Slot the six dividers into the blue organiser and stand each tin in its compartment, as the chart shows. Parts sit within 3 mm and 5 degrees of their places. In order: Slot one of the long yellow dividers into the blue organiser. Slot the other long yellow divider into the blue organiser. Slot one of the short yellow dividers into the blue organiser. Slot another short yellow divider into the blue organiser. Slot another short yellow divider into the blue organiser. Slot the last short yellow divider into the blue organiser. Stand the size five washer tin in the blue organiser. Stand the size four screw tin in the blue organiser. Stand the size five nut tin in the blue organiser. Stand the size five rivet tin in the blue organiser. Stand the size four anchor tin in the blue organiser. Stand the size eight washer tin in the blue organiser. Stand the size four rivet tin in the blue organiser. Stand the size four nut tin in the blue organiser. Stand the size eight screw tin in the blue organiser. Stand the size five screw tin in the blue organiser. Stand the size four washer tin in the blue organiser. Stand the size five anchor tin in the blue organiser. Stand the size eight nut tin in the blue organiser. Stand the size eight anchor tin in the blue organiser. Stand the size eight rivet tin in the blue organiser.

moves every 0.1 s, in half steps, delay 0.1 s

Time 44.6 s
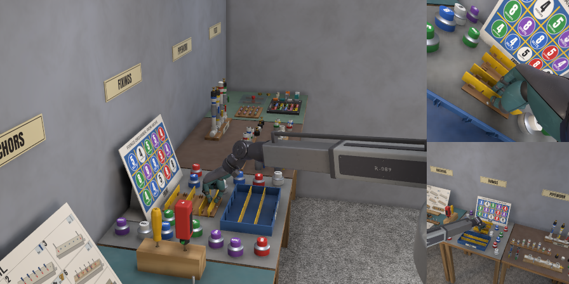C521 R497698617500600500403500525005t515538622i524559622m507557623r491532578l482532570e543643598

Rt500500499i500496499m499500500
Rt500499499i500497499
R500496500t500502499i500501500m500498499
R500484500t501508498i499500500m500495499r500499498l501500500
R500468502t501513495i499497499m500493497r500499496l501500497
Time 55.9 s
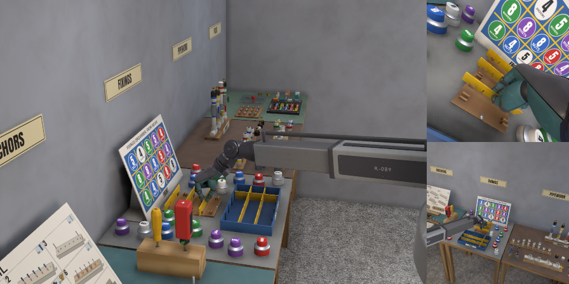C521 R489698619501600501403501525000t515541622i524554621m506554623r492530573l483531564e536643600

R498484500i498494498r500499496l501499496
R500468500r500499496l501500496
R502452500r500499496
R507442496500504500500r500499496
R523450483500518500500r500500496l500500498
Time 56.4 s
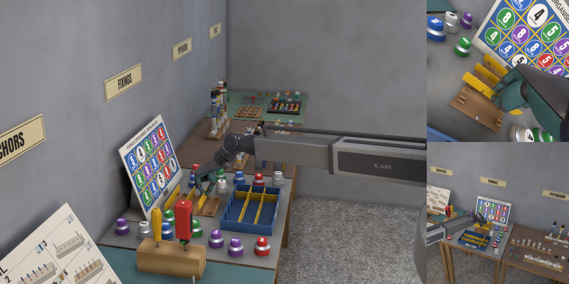C521 R489690619501600501403501526000t515541622i523554621m507554623r492529568l484531558e536637600

R540466467498536500500
R548482459500554500500
R550492458500566500500r500500497
R548496457500570500500
R548500459500572500500
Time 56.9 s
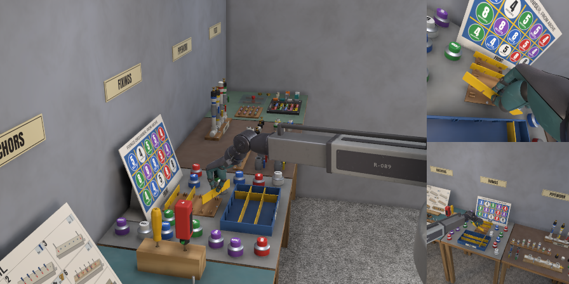C521 R501683610500600500424500565000t515541622i523554621m507554623r492528565l483531556e544630583

R550502458500572498500
R550502458500572498500
R550502458500572498500
R548502459500572498500
R548504459499570496500
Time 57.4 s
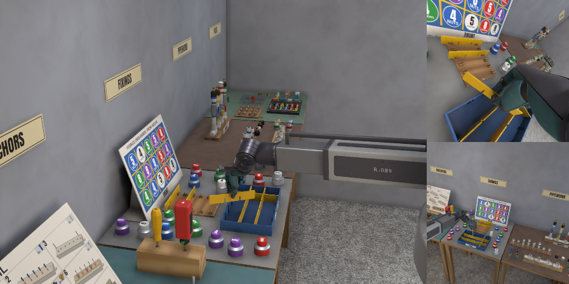C521 R515683598499600500480500598000t515541622i523554621m507554623r492528564l483531556e547629562

R549506461499564496500
R543510464500546498500
R538516469500530498500
R522520481
R509522494
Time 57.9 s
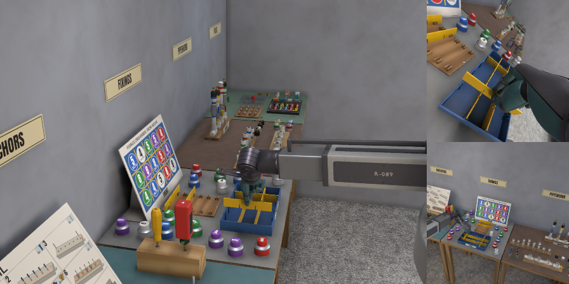C521 R526685589500600501524499597000t515541622i523554621m507554623r492528564l483531556e546631552

R502514500498502498500
hold
R498500502
hold
hold
hold
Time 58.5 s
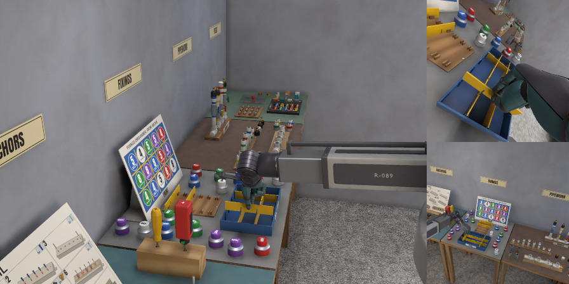C521 R527687588500600500525500597000t515541622i523554621m507554623r492528564l483531556e546633551

R500504500502498500500
R500506500504498499500
R500508500
R498510502502500500500
Rt501512494m499493496
hold
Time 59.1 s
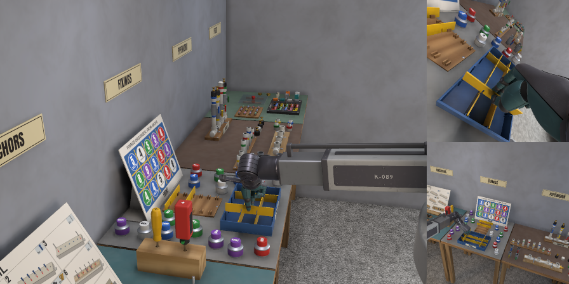C521 R527689588501600502524498597000t515541622i523554621m507554623r492528564l483531556e546635550

hold
hold
R500502500500498500500
R502502500500496502500
R502508502
